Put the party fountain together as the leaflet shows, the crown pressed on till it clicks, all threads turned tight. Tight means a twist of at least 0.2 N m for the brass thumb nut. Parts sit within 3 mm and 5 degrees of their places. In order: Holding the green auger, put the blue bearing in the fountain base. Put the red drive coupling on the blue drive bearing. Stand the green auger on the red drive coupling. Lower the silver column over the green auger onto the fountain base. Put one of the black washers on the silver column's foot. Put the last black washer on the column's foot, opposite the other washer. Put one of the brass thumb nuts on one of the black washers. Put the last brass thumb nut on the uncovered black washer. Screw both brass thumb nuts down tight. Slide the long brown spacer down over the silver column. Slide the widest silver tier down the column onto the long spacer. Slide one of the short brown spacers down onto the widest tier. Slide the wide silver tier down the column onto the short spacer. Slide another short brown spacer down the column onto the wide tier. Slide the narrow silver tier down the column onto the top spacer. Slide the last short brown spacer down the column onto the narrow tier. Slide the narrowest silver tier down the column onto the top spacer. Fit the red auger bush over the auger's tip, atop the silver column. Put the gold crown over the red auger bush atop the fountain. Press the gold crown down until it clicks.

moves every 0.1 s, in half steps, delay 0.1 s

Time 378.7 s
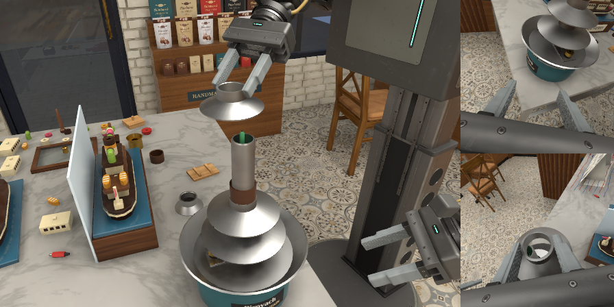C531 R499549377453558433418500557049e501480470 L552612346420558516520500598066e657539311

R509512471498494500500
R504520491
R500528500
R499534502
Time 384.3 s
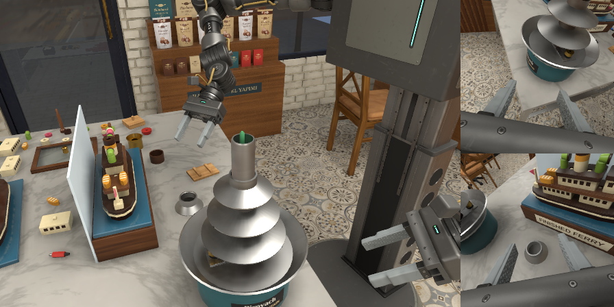C531 R467612450458558430415500552065e484540554 L552612346420558516520500598066e657539311

R441548595
R441548595
R441548595
R441550597500502500500
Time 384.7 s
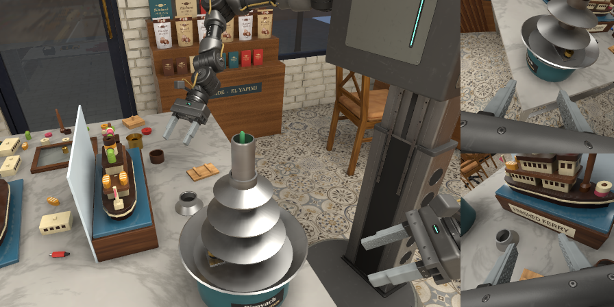C531 R455622469458557430414500552065e491542567 L552612346420558516520500598066e657539311

R441546595
R446544589
R453538577
R466528556
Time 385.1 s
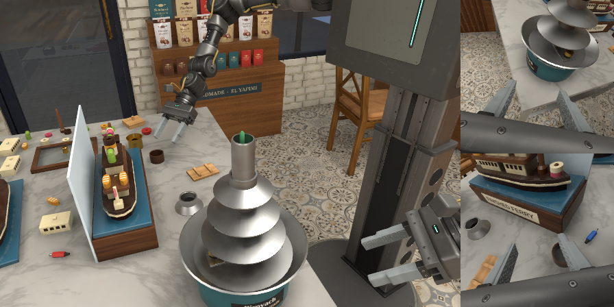C531 R443632489457557430415500552065e496544572 L552612346420558516520500598066e657539311

R478518534
R489508515
R497502505
hold
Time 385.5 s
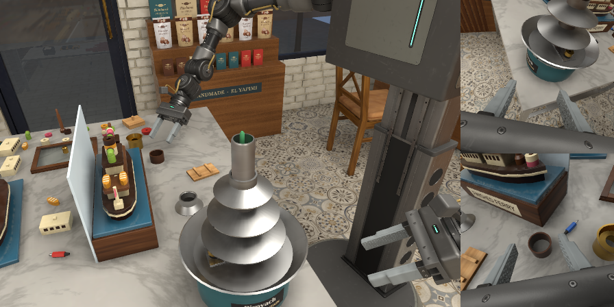C531 R438636497457557430415500552065e496546572 L552612346420558516520500598066e657539311

hold
R496508493
R492518483
R488530474
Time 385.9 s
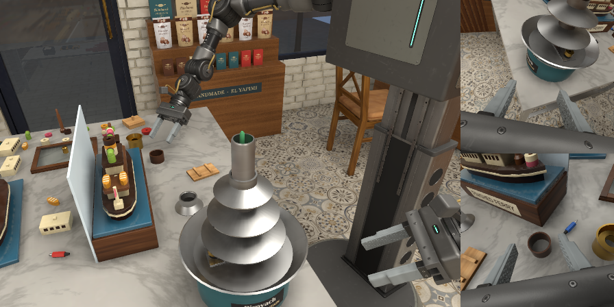C531 R437636497457557430415500553065e496547572 L552612346420558516520500598066e657539311

R486538475
R488538478
R493534487
R497530495
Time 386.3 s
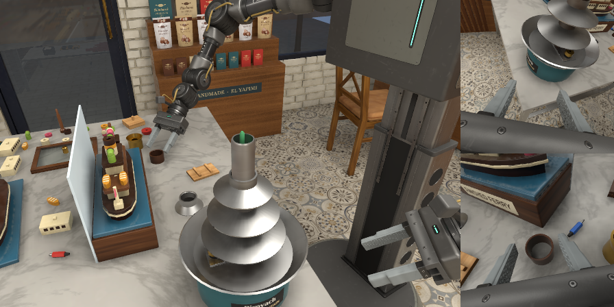C531 R435643492457557430415500552065e493553565 L552612346420558516520500598066e657539311

R500524498
R501514498
hold
R500500500
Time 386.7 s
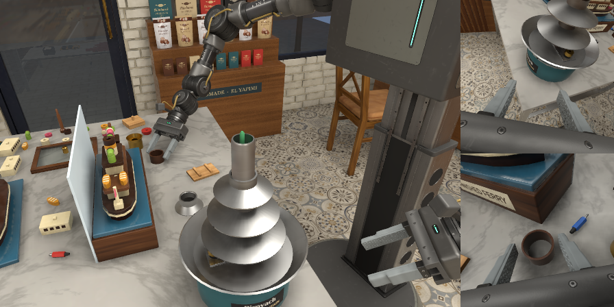C531 R435648491457557430415500552065e493557562 L552612346420558516520500598066e657539311

R500500500500500500478
hold
hold
hold
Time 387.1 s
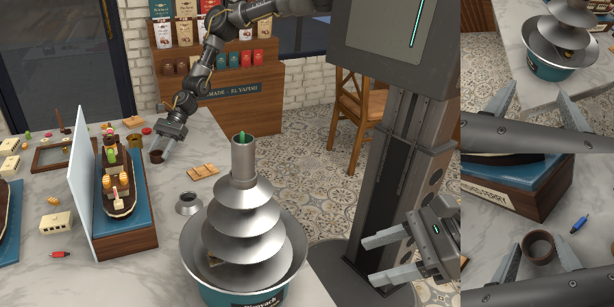C531 R435648491457557430415500552047e493557562 L552612346420558516520500598066e657539311

hold
R500500502500500500495
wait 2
R500500500
hold
R500492500
R500474500
R504452491
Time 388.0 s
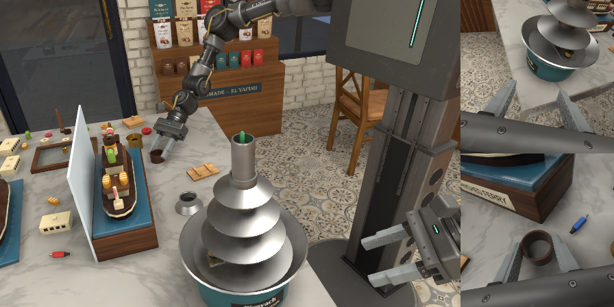C531 R435647491457557430415500552047e493557562 L552612346420558516520500598066e657539311

R513434476
R527424452
R540420428e492454508
R546418412e487458497
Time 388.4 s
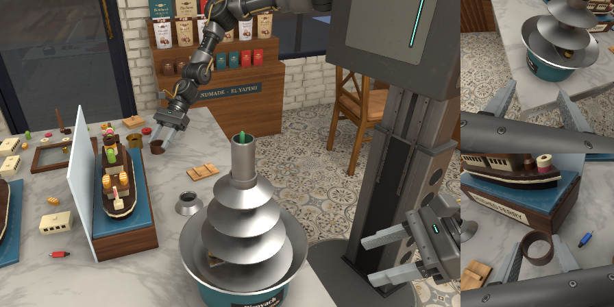C531 R438634485457557430415500553047e493549567 L552612346420558516520500598066e657539311

R550420410
R552420409
R552420409
R552420409
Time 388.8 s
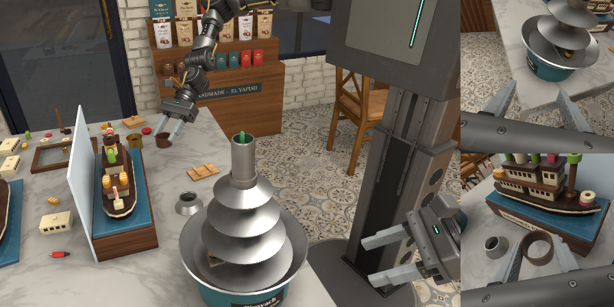C531 R448618466457557430415500553047e491541566 L552612346420558516520500598066e657539311

R550422410e470468454
R551420407e465460441
R552420409
R550420410
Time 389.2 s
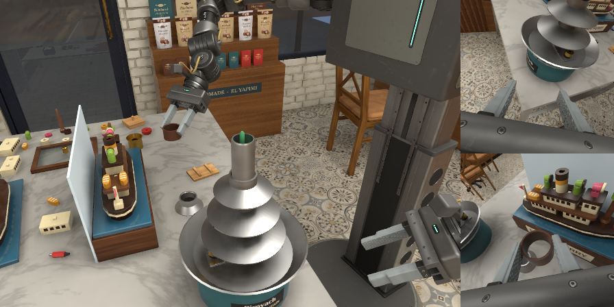C531 R459602448457557430415500552047e485535557 L552612346420558516520500598066e657539311

R552420409
R552422409
R552422409e475420381
R550422410e487404373
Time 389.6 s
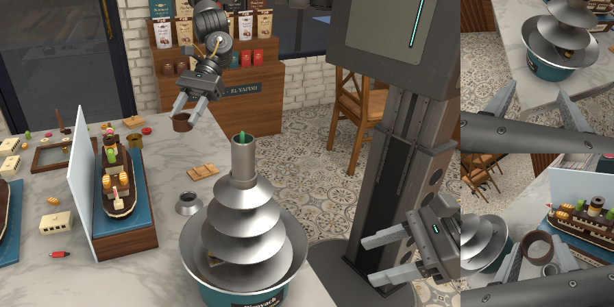C531 R469585429457557430415500552047e478525539 L552612346420558516520500598066e657539311

R551420407
R554424409
R553424407
R553428407
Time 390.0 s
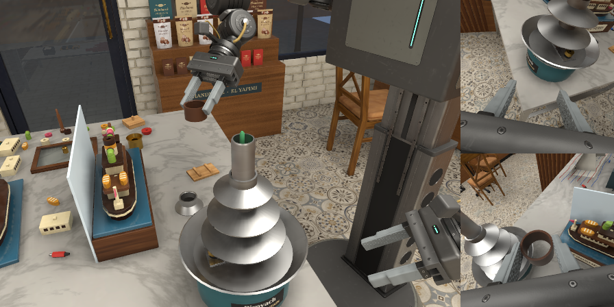C531 R480570410457557430415500552047e478506513 L552612346420558516520500598066e657539311

R552432403e549422381
R555438398
R557446395
R557462397
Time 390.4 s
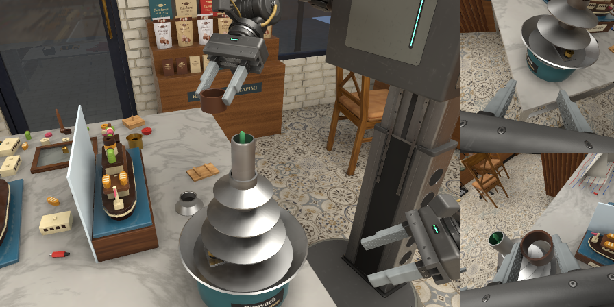C531 R491556390457557430415500552047e487491489 L552612346420558516520500598066e657539311

R550480403
R542494420
R527502444e532502447
R515510470
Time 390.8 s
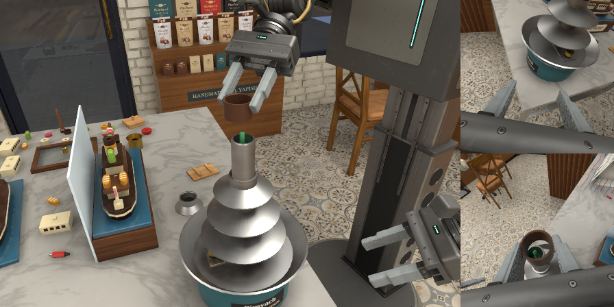C531 R501553372457557430415500553047e497488469 L552612346420558516520500598066e657539311

R505518488
R502524500
R499526502
R499522502
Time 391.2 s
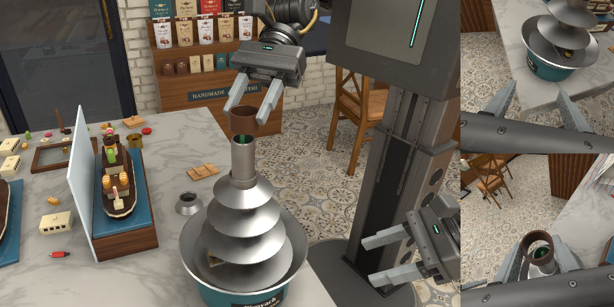C531 R502556369457557430415500552047e500490464 L552612346420558516520500598066e657539311

hold
hold
hold
hold
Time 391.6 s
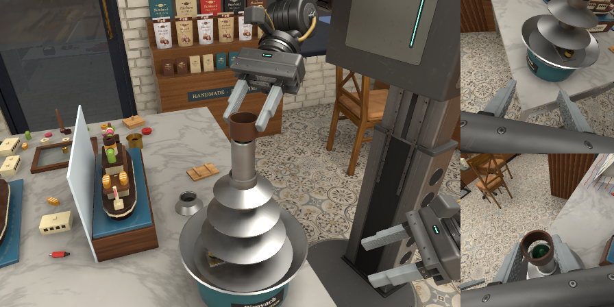C531 R502559369457557430415500552047e499492464 L552612346420558516520500598066e657539311

hold
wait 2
R498506500
R497516503
R497526503
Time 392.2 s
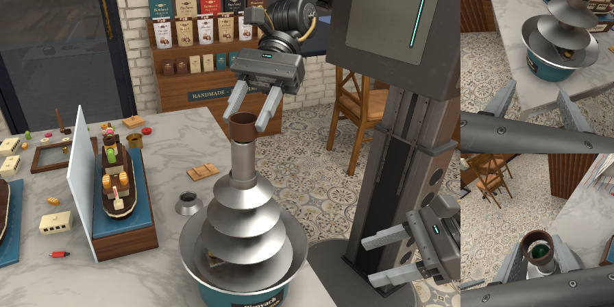C531 R502559369457557430415500552047e499492464 L552612346420558516520500598066e657539311

R498534500
R500552500
R500564500
R500562500
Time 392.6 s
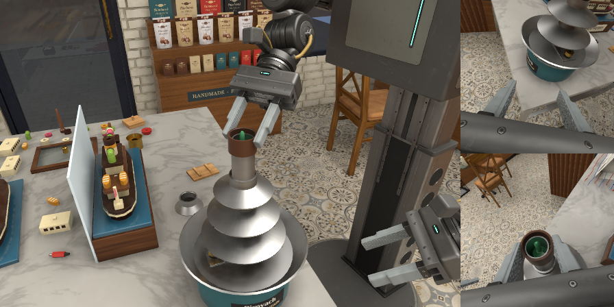C531 R501568369457557430415500552047e497497463 L552612346420558516520500598066e657539311

R500548502e498530490
R500534502
R500522502
R500510500
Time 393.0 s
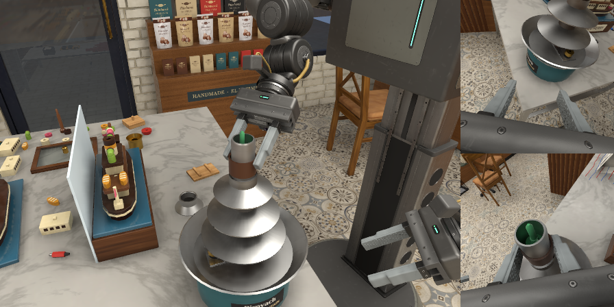C531 R501577369457557430415500552047e496505461 L552612346420558516520500598066e657539311

hold
hold
hold
R500500502500500500519 L493500514500500502500
L483498533501502504500
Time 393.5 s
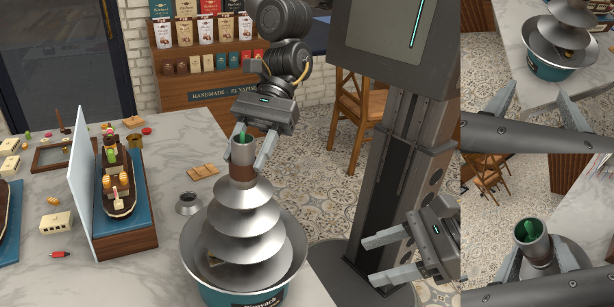C531 R501578369457557430415500552047e496506461 L552612346420558516520500598066e657539311

L472496561501504504500
R500498502 L460496580501506506500
R507492513 L452494600501508506500
R515484527 L449494609502508508500e410554502
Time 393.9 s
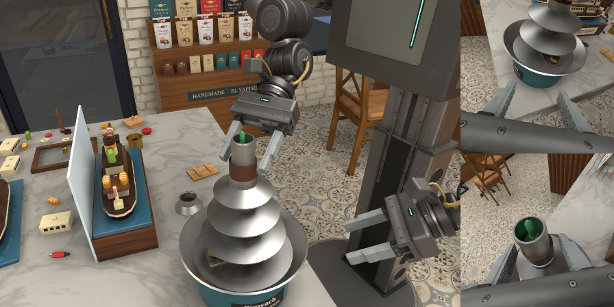C531 R502578369457557430415500552066e496506461 L546612359419555520523500597066e650544310

R523474544 L446494614502508508500
R524472556502500500489 L446494614501506506500
R504490573504502499500 L446494614501502504500
R479514590505502497500e468490553 L445494612501500504503e388574540
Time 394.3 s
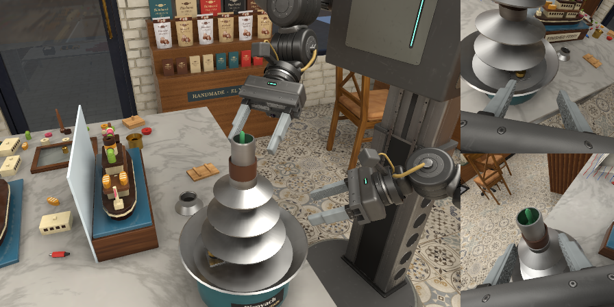C531 R506573379457558430415500552060e496501463 L535610382418551524528500596066e630556312

R457534601505504497500e453506575 L441498611500498502500
R444542608507504494500e446520591 L435502606500494500500
R441546611507506494500e444530606 L426506601500492498500
R443544611507504496500e448536616 L419510588500488498500
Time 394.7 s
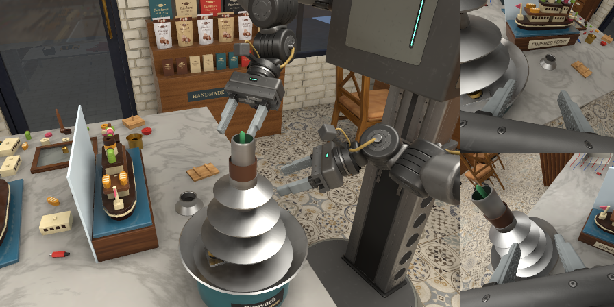C531 R497580399457562434416500555055e487501477 L523611404417551522525499597069e607571322

R444544608507504496500 L410516578499488496500
R444544606507504494500 L406528568499486496500
R440544609509506494500 L398536556497486497500
R440546609509506494500e486550644 L399546551499486494500
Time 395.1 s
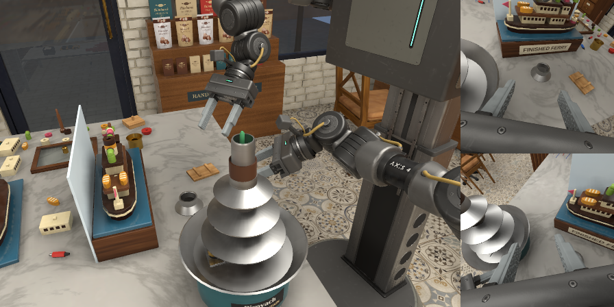C531 R485589421457566438418500557055e478510503 L504615420416553514516500599069e584578339

R442542607507504494500e498544645 L401554541499486494500
R442544607507504494500e511546646 L405562534501488494500
R442542607507506496500e525540634 L413562523499490496500
R442544607507506496500e530536624 L426558518499490496500
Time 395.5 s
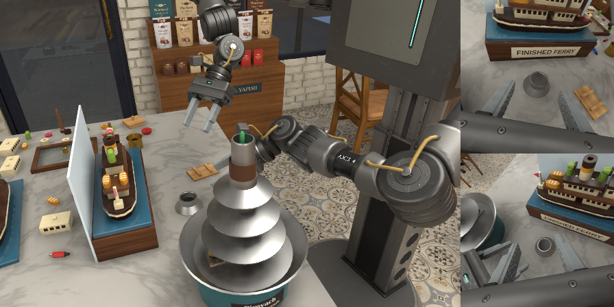C531 R473598444458571444420500560055e477520533 L483626428417556506507500600069e572584357

R440544607507504496500e538528614 L447544511e478512555
R442544607505504495500e542520603 L466530504500496498500
R442544607507506494500 L485518498
R441540605507506494500
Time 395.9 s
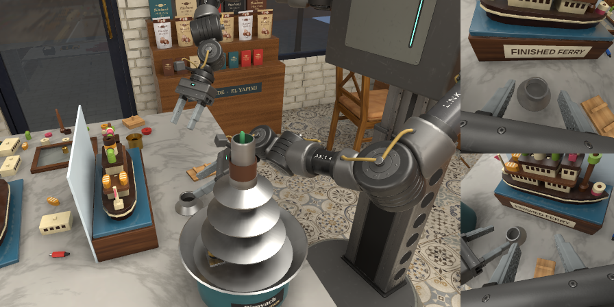C531 R461607466459575449422500563055e484526557 L473634431418558502503500600069e567586370

R442544607507504494500
R442544609507504494500
R440542607507506496500
R440544607507506494500e525506533
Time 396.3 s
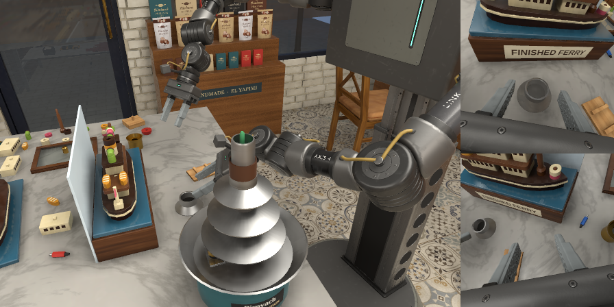C531 R449616488460579454424500566055e493529571 L473634431418558502503500600069e566587370

R442544607507506494500e518504522
R441542605507506494500e517512520
R442544609507506494500
R442544607507506494500
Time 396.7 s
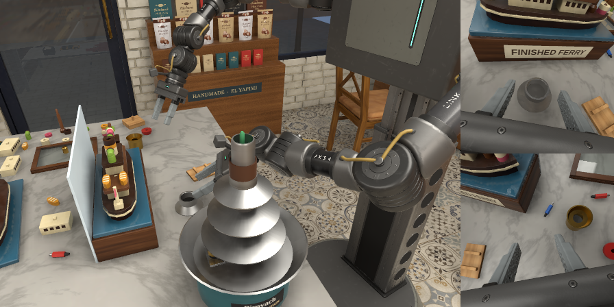C531 R437625510462583459427501569055e497531577 L473634430418558502503500600069e566587370

R442542607507506494500
R441542605507504494500 L500500500
R445538596507504496500
R453534586505504497500
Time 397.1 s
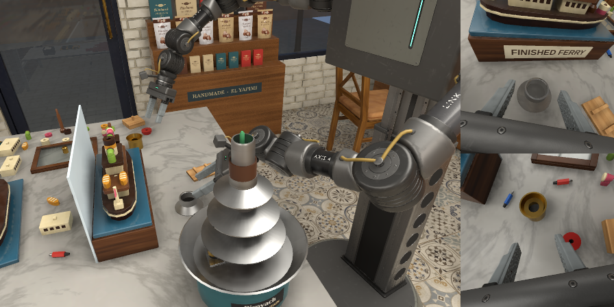C531 R425634532465586464429501571055e497534576 L473634431418558502503500600069e566587370

R466526564503504497500
R478518545504504499500
R488506519
hold
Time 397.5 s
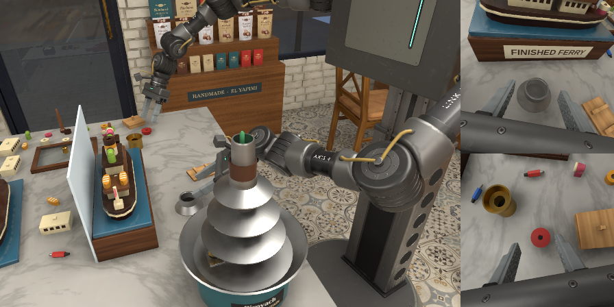C531 R419639543465588467431500572055e494539572 L473634431418558502503500600069e566587370

R500498500500500500500
hold
hold
L488512501
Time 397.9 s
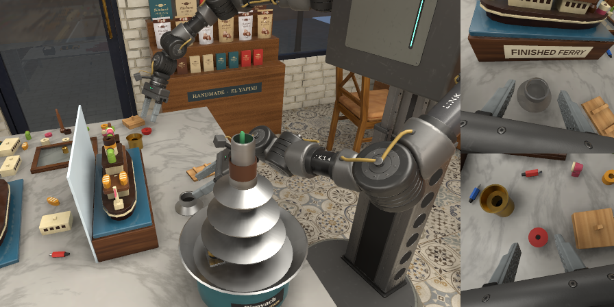C531 R418639544465588467431500573055e494539571 L473634431418558502503500600069e566587370

L476524504
L470538505
L472542505
L478540503
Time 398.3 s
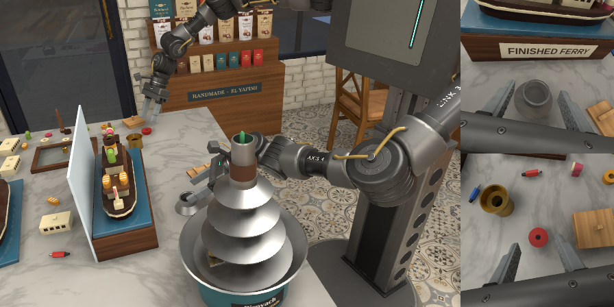C531 R418639544465588467431500573055e494539571 L468640431418558502503500600069e565587374

L488530501
L496516499
hold
L502500500
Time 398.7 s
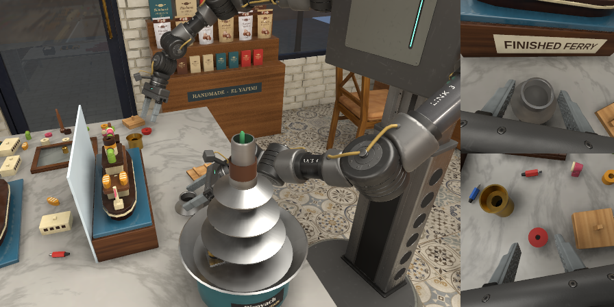C531 R418639544465588467431500573055e494539571 L466645432418558502503500600069e564588379

L502500500500500500475
hold
L500500500
hold
hold
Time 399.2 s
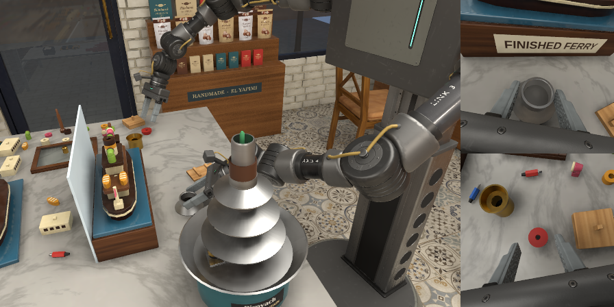C531 R418639544465588467431500573055e494539571 L466645432418558502503500600049e564588379

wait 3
Le491488498
Le476466494
Le461448493
Le456440496
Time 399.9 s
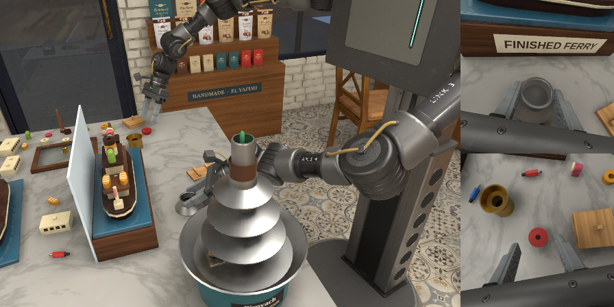C531 R419639544465588467431500573055e494539571 L466645432418557502503500600049e562585379

Le457440502
Le459440510
L500500498e461440516
Le463440524
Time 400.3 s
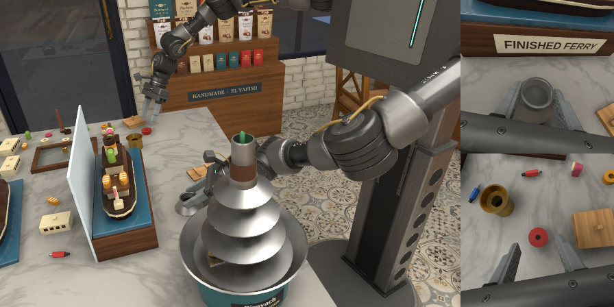C531 R418639544465588467431500573055e494539571 L466646432418557502503500600049e553573379

Le464442529
L500498498e469448532
Le480468521
hold
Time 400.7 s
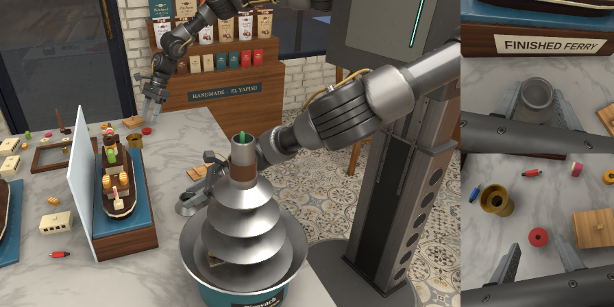C531 R419639544465588467431500573055e494539571 L466646432418557502503500600049e546562384

hold
R501498498
hold
L500498500
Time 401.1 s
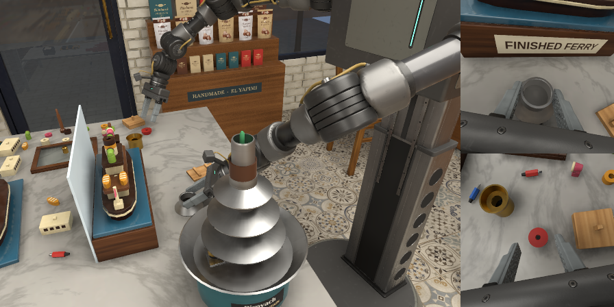C531 R419639544465588467431500573055e494539571 L466646432418558502503500600049e545560385

L500486500
L500468500e504494474
L505442495e508488449
L511424485500502502500e509474434
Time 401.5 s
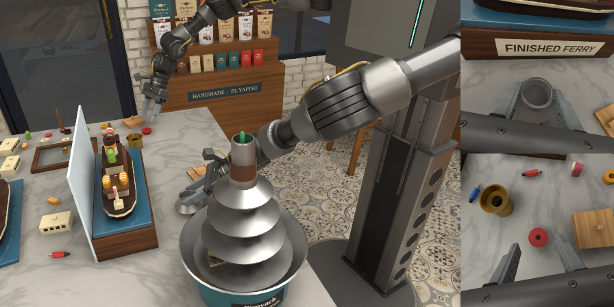C531 R418639544465588467431500573055e494539571 L466643432418558502503500600049e545559383

L518404471500506502500
L525394461500508500500
L528388456502508500500
L530388456502508500500
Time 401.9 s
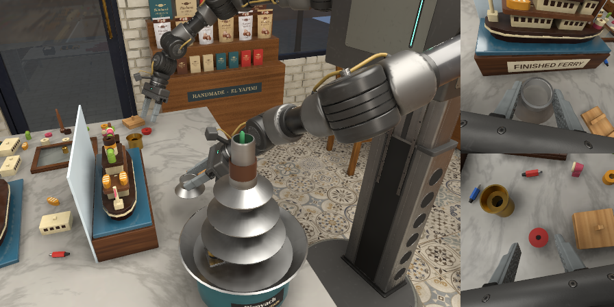C531 R418639544465588467431500573055e494539571 L469624427418557505506500600049e547550368

L532386453500510500500
L532386453500510500500e528408429
L532388453500510500500
L531388451500508498500
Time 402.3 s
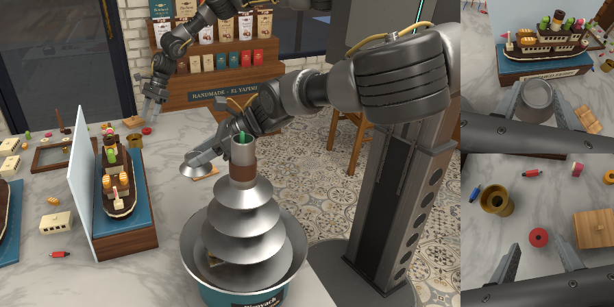C531 R419639544465588467431500573055e494539571 L476601417419557511513500599049e552533352

L533390451500508498500
L533390449500510500500
L534392444500510500500e566414443
L535394442500510498500
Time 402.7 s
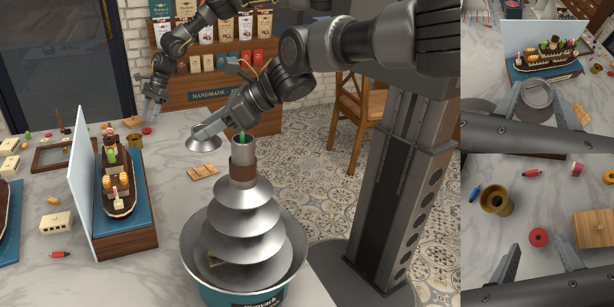C531 R418639544465588467431500573055e494539571 L482579407419557516519500598049e562516340

L536396438500510498500
L539404431500512498500
L544420419502512500500
L547436406502512500500e612484437
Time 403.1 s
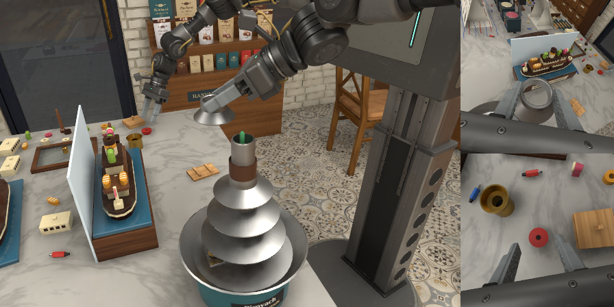C531 R419639544465588467431500573055e494539571 L490558395421558521527501596049e578501328

L547466404500512500500e607504443
L542490409500512500500e597518451
L530506431500508500500
L518508456500504500500
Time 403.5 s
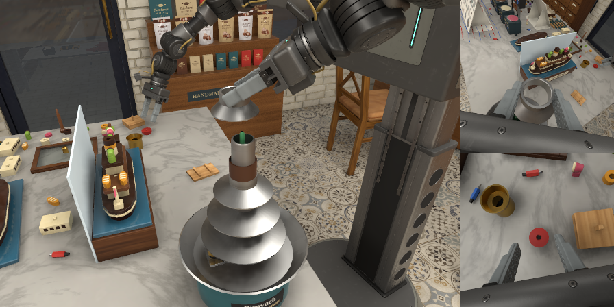C531 R419639543465588467431500573055e494539571 L499550376423558528535501594049e600501316

L507514480500502500500
L502524493
L500532500
L500534500
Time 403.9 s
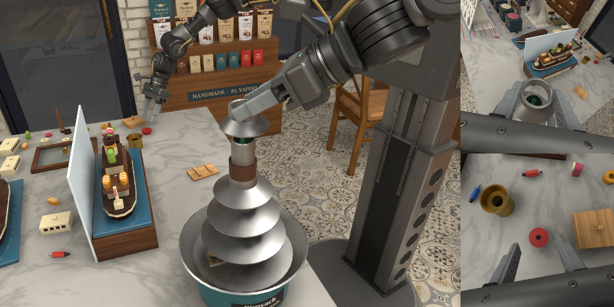C531 R419639544465588467431500573055e494539571 L501553370424558530537500593049e605505313

L500532500
L502526500
L502516500
L500506500
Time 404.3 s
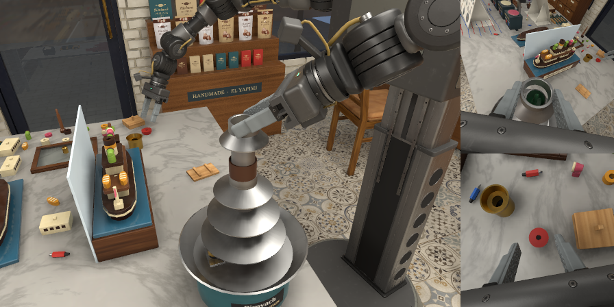C531 R419639544465588467431500573055e494539571 L501559370424558530537500593049e605509313

L500500500
hold
hold
L499504502
L499510504
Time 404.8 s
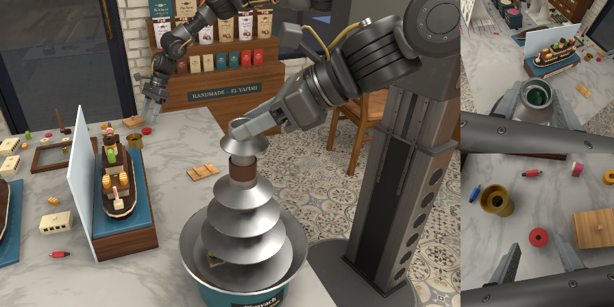C531 R419639544465588467431500573055e494539571 L501560370424558530537500593049e605510313

L499518504
L499522504
L500530502
L500534500
